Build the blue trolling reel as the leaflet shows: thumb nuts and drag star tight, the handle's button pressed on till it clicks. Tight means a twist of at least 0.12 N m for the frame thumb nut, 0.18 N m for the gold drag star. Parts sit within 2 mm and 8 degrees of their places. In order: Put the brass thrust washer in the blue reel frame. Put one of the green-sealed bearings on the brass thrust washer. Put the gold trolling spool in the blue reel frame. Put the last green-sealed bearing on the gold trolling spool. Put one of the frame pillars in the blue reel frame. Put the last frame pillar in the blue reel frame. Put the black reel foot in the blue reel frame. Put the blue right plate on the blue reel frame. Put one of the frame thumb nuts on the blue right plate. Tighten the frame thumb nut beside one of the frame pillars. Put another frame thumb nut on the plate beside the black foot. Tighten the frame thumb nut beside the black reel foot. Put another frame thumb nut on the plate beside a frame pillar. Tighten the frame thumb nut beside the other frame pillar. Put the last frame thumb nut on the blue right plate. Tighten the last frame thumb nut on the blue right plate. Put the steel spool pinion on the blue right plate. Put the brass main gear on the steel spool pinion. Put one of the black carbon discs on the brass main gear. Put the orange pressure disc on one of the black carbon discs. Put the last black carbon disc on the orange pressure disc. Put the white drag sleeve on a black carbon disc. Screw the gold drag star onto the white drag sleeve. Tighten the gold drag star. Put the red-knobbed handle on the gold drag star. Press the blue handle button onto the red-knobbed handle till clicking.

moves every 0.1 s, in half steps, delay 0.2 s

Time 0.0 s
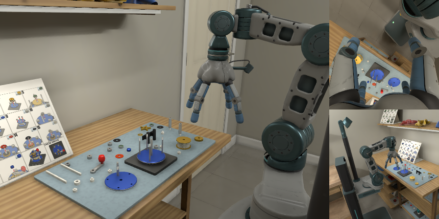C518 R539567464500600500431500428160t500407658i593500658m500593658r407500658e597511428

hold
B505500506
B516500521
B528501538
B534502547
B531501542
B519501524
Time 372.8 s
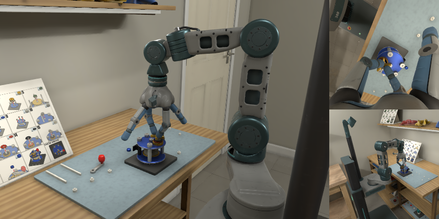C518 R495589470500600500443500582005t500488657i620500642m500512657r382500643e563510448

R499504504498564499500t500510495i496500503m500485492r504500502
R500504503500564500500i499500501m500484491r503500502
R499504502500552500500t500511494i497500502m500482490r503500502
Rt500512493m500481489r502500502
R500504500t500513493i499500501m500480488r503500502
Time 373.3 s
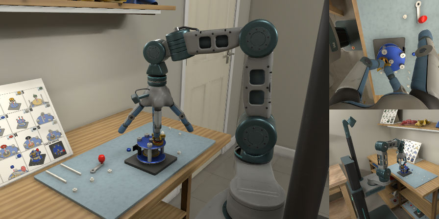C518 R495589471500600500495500600005t500488657i614500647m500512657r388500647e562510449

R500504500500502500500i498500501m500479487r503500502
Rt500514492i498500501m500478487r503500502
R500504500500506500500t500515492i499500501m500477486
R500504500500524500500t500516491i497500502m500476485r503500501
R502504501500542500500t500517490i496500502m500475484r503500501
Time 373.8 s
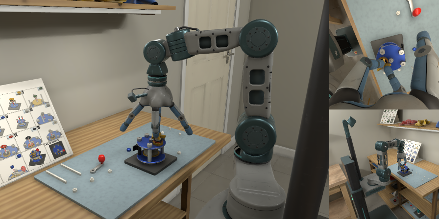C518 R495589471500600501507499600005t500488657i610500649m500512657r392500650e562510449

R500504503500552500500i499500500m500474483r503500501
R500504503498550499500t500518489i498500501m500473482r502500502
R502504501497534500500t500519489i495500503m500472481r502500502
Rt500519488m500471480r503500502
R500504500500504500500t500520487i495500503m500470479
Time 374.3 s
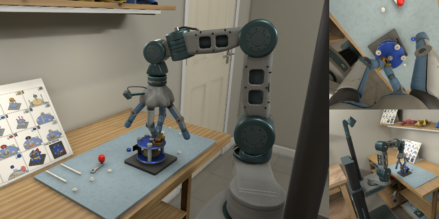C518 R495589472500600500541500591005t500488657i608500650m500512657r395500652e562510449

Rt500521487i496500502m500469478
Rt500521486m500468477r502500501
Rt500522486i497500501m500467476r503500501
R500504500500512500500i497500501
R500504500500530500500
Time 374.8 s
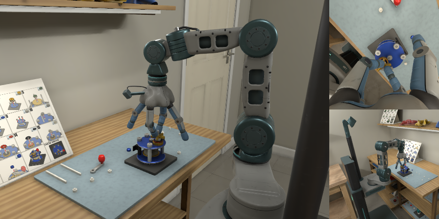C518 R495589472500600500543500590005t500488657i601500654m500512657r399500654e562510449

R502504501500544500500i498500501r502500501
R502504501500548500500
R502504501500538500500
R500504500499520502500
hold
